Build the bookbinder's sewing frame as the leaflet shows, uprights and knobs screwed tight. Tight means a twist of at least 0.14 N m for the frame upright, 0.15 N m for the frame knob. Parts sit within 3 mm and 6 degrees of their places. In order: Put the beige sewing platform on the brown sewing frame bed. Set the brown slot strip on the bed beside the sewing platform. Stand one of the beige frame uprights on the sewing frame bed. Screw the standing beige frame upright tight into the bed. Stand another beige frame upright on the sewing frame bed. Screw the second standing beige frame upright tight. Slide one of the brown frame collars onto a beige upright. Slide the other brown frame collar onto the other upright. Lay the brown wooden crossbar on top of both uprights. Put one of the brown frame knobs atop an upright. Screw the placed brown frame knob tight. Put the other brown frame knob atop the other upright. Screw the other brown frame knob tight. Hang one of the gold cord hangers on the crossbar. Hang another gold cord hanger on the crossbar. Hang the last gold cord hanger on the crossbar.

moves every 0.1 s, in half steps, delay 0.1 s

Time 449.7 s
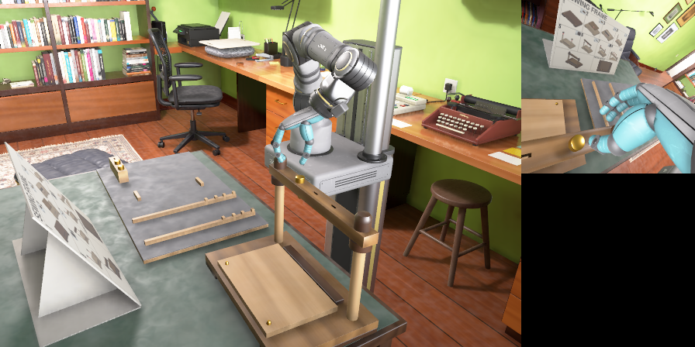C525 R510589460495600491405499532032t513517604i521562605m506561605e523540536

R373480615500492500500
R370488618500492500500
R370494618500492500500
R367498619500492500500
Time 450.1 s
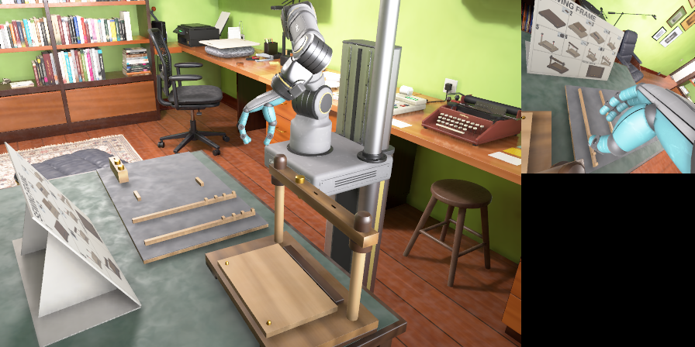C525 R494587475496599491404499528032t513517604i521562605m506561605e523532551

R367502619500490500500
R367506619500490500500
R369508620500488500500
R370510618499488502500
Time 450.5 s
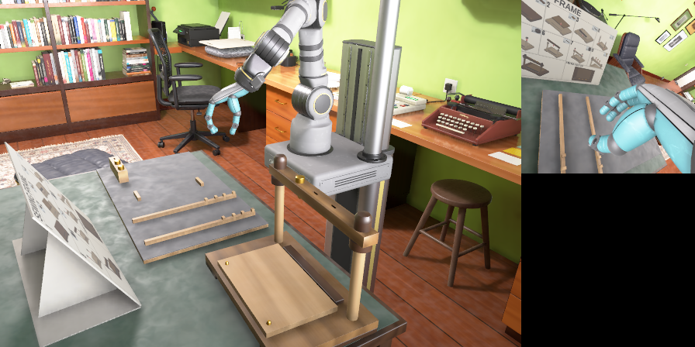C525 R471588495497599490403499522032t513517604i520562605m506561605e533527566

R370512618499488502500
R368514617499488502500
R368518617500488500500
R368520617500488500500
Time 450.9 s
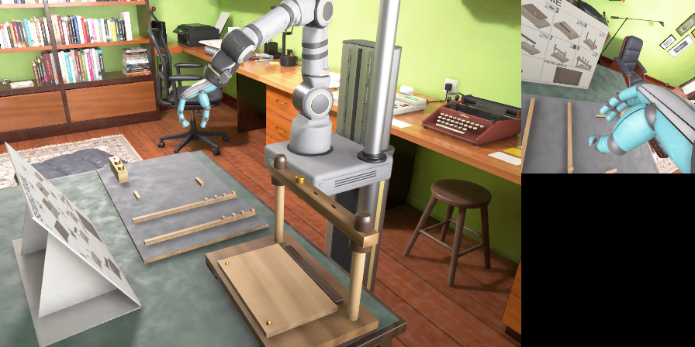C525 R454590511497599489401499517032t513517604i520562605m506561605e535526569

R370524618500488500500
R370526618499488502500
R371530616499488502500
R371534616499488502500
